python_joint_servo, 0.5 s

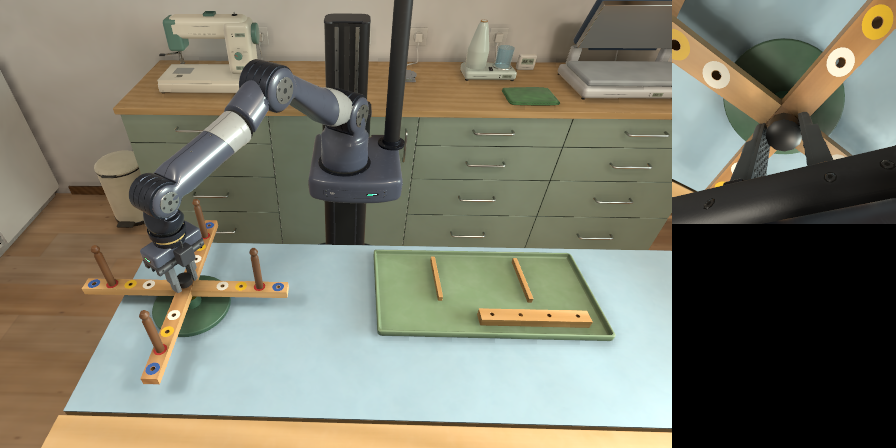R joints 31 64 36 0 80 92, 612 -327 86, -1 -1 -100, -84 54 0, 32. Torso joints 511. Base. Camera 1226 27 766, -77 -4 -64, -4 100 -1
arm.servo_j([0.533, 1.124, 0.629, -0.007, 1.388, 1.613])
arm.gripper.move(0.032)
torso.move(0.511)
base.move(0.000, 0.000, 0.000)

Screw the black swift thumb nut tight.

arm.servo_j([0.536, 1.115, 0.652, -0.001, 1.361, 2.295])
arm.gripper.move(0.001)
